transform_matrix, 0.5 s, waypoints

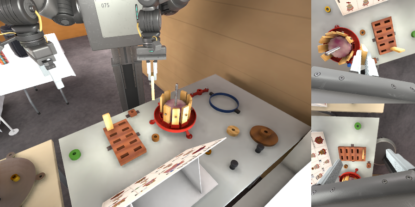R 459 -280 380, 0 0 -100, -84 -54 0, 110. L 443 73 313, 24 -6 -97, -21 -98 1, 11. Base. Camera 1011 -44 669, -74 16 -65, 24 97 -3
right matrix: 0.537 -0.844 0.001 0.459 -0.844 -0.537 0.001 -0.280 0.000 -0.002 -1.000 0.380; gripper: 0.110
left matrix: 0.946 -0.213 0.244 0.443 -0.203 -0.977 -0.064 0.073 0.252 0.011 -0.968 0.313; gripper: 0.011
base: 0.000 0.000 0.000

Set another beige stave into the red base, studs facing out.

right matrix: 0.537 -0.844 0.001 0.460 -0.844 -0.537 0.000 -0.280 0.001 -0.001 -1.000 0.380
left matrix: 0.970 0.005 0.243 0.432 0.006 -1.000 -0.007 0.115 0.243 0.008 -0.970 0.289; gripper: 0.000
